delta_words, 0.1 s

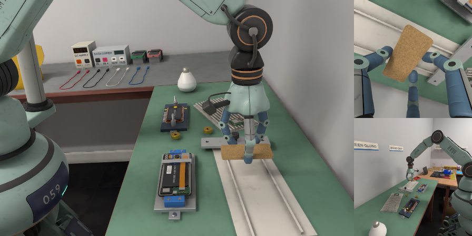R 124 337 512, 0 100 0, 7 0 100, 50, tips 0 -47 148, 22 14 148, -22 13 148. Base. Camera 430, -4 45 89, 100 8 0

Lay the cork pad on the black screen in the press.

R left 16 up 18 away 35 cw 8 close 14t500505500i497497499m502497499 B500500500
